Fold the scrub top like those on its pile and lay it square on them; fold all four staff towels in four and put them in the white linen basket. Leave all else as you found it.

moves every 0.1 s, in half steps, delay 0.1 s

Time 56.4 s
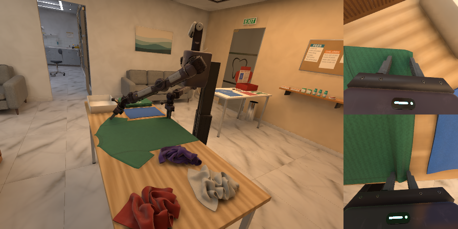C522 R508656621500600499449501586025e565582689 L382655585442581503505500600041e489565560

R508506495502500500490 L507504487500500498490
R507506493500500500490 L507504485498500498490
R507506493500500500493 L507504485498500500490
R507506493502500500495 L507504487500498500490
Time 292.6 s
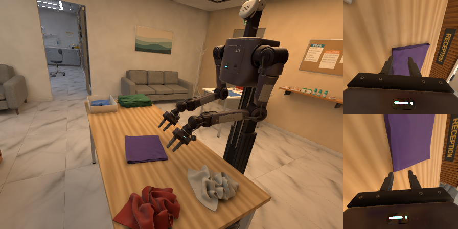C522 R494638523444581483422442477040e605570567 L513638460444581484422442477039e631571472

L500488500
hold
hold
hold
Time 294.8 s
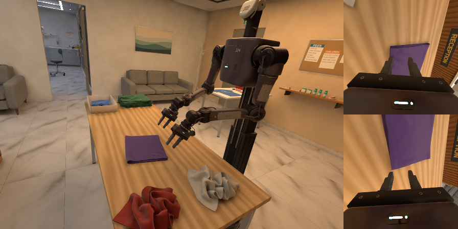C522 R494634524449585485419447476040e580566598 L512633460449585485419447476039e628571472

Re443474531 L502500500
Re442472527
Re442470523
Re441468517
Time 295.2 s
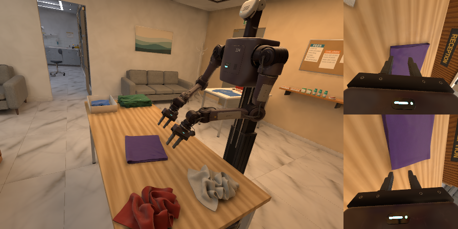C522 R494634523449585485419447476040e567559605 L512634460449585485419447476039e628571472

Re443466513
Re445464509
R497496492498508496526e459480494 L505490493498502498500
R490490479493522493500 L511476483496506496500
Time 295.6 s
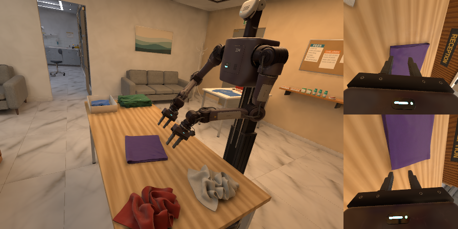C522 R494633523449585485419447476040e558553607 L512634460449585485419447476039e628571472

R487486467489530491500 L514464475496510496500
R489484463489534489500 L518462472496510496500e512500477
R487484465489536489500 L518462472496510496500
R485486465489534491500 L514462475496510496500
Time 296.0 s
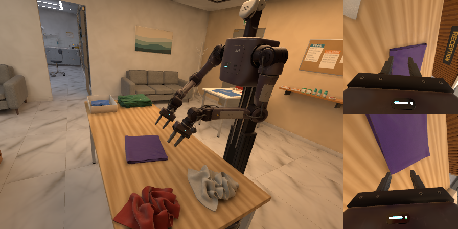C522 R490631517453588490412453501065e558558597 L515626455451586485416449484039e632571467

R485486465489534491500 L514462475495510494500
R483484467487536491500 L514462475495510494500
R483486467487534489500 L514464475496508496500
R485486467489534489500 L516464474496510496500
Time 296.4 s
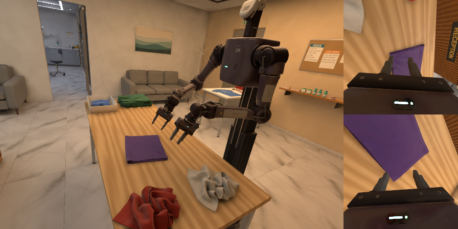C522 R486628509457590494413461529066e559563585 L517618449453587486413451492039e634571465

R485484465489534491500 L516462474495510494500
R485484465489534491500 L514462475493510495500
R485484467489534491500 L514462475494510497500
R485484467489536491500 L514462475496510496500
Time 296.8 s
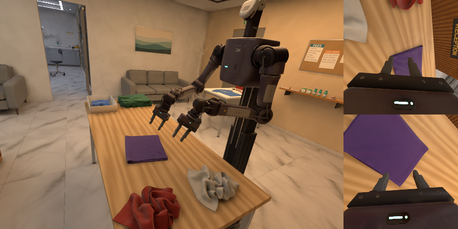C522 R483626503463593496419470550066e559564575 L520611444455588486411454499039e634571464

R483486469489536491500 L514462477496508496500
R485486469489534489500 L514462477496508496500
R485484467487534489500 L516462476495510494500
R485484467487534491500 L514462477495510494500
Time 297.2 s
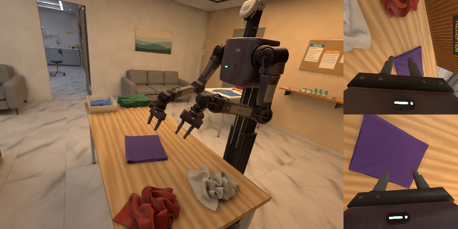C522 R479622494471596497436483575066e557561560 L523602437456589487410457508039e633571466

R485486469489534491500 L514462477495510494500
R483484467489534491500 L514462477496510496500
R483484467489534491500 L514462477494510497500
R485484467489534491500 L514462477493510495500
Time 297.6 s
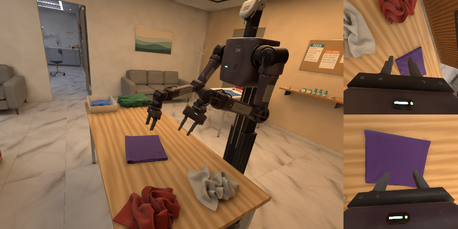C522 R475619487477597496457494590066e554556549 L526594432458590487410461517039e630571468

R490488475491526493500 L512470481
R497492490494512497500 L507486493500502498500
hold
L502498504
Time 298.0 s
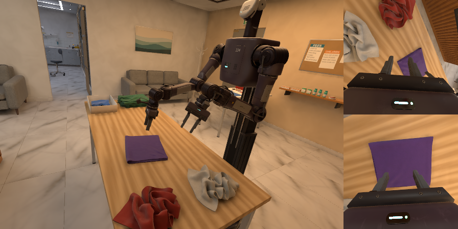C522 R473618482481598494471500596066e552553545 L528589428460591487409463521039e628571469

hold
hold
hold
R500498502
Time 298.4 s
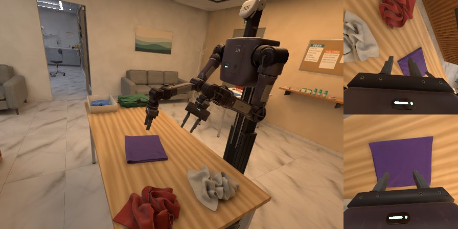C522 R473618482480598494471501596066e552553545 L528589429460591487409463521039e628571469

hold
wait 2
R502500504 L502502502
R502512504e490508499 L502512502e496514498
R502526502e490524499 L502526502e494530499
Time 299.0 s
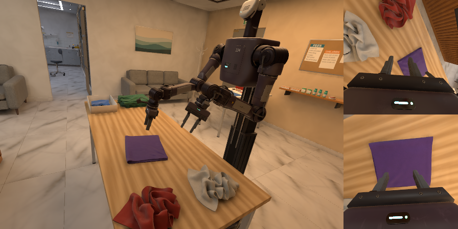C522 R473618483480598494471501596066e552553545 L528589429460591486409463521039e628571469

R500538502e494534497 L500540502e496540498
R500548502e495534494 L500548502e500542498
R502548502e495534494 L502548502e500540498
R504542502e496534496 L502540502e498540498
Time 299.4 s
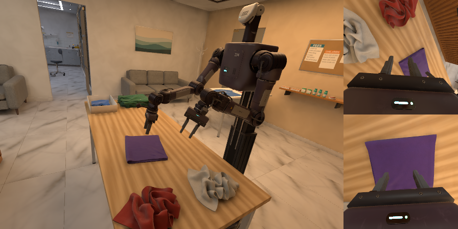C522 R472627483480598494471501596066e551560545 L528598429460591487409463521039e628579469

R502536502e496534496 L502536502e496540498
R502536504e496536496 L502536502e496540498
R502534504e496536496 L502536502e496540498
R502536502e496534496 L502536502e496540498
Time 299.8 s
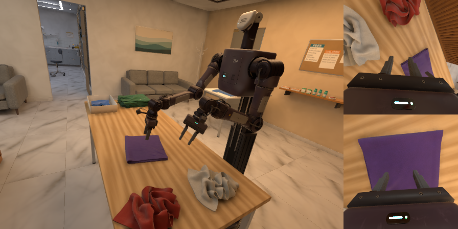C522 R472636483480598494471500596066e551569545 L528607428460591486409463521039e629587469

R502536502e496534496 L500536502e496540498
R502536502e496534496 L500536502e496540498
R502534502e496534496 L502534502e496540498
R502524504e496536498 L502524502e492540497
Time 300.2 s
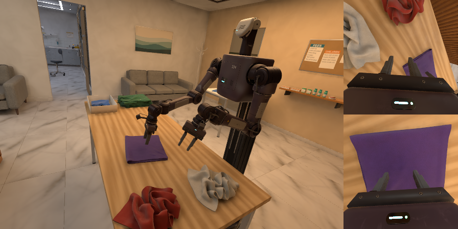C522 R473645483480598494471501596066e551580545 L528617429460591487409463521039e628598469

R502510504e496522498 L502510502e492524497
Re496502496 Le494508499
R500496502
hold
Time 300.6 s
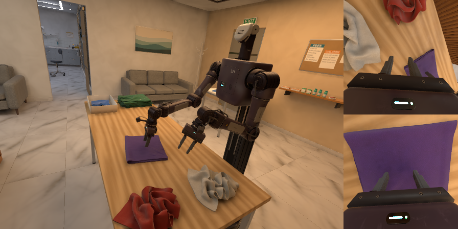C522 R473648483480598494471500596066e552583546 L528619429460591486409463521039e628601469

hold
R502510502
R502520502
R502524502
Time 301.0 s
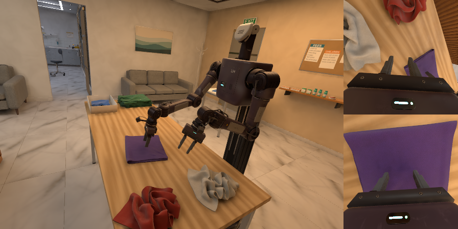C522 R472649483480598494471501596066e551583545 L528619429460591487409463521039e628601469

R502522502
R502522504502502500500
R502520504
R502512502500500502500
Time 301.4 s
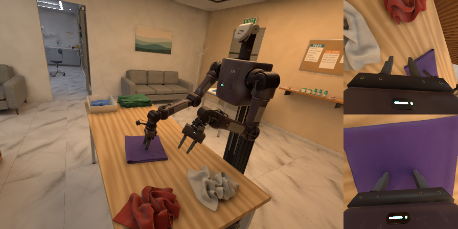C522 R472654483481598495472500596066e550582544 L528619429460591486409463521039e628601469

hold
hold
hold
R502504504500500498490
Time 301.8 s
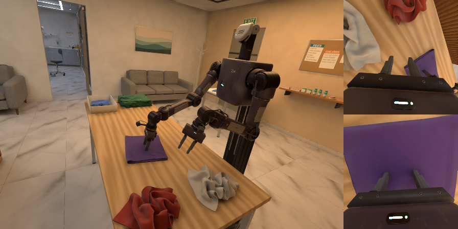C522 R472655483480598494472500596066e550582544 L528619429460591486409463521039e628601469

R502504504500500500490
R502506502500500500490
hold
hold
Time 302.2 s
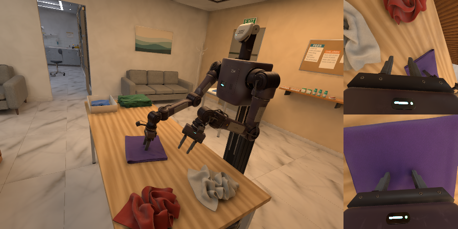C522 R472655482480598494472500596056e550581544 L528619429460591486409463521039e628601469

hold
R505506506500500500492
hold
hold
hold
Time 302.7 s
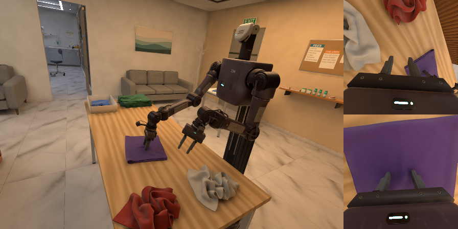C522 R472655482480598494472500596056e550582544 L528619428460591486409463521039e628601469

hold
hold
R504506504500500498492
hold
